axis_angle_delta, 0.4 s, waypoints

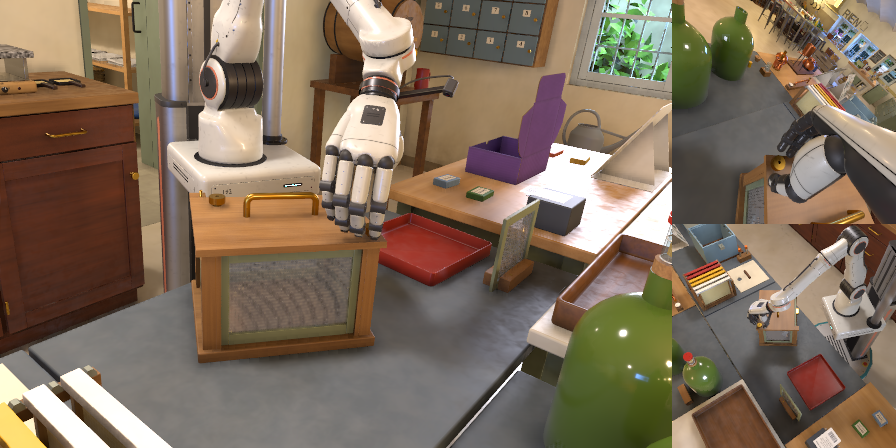R 613 41 952, -1 1 -100, 74 -67 -1, 42, tips 21 34 177, 30 98 178, 5 98 177, -18 99 173, -39 102 155. Base. Camera 1295 -445 1282, -79 48 -38, 49 87 8

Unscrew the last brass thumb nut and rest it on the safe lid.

position: 0.2 -0.1 -0.2; rotation: -0.03 0.02 -1.00 45.7; gripper: 4.2; little: 0.0 0.0 0.0
base: 0.0 0.0 0.0
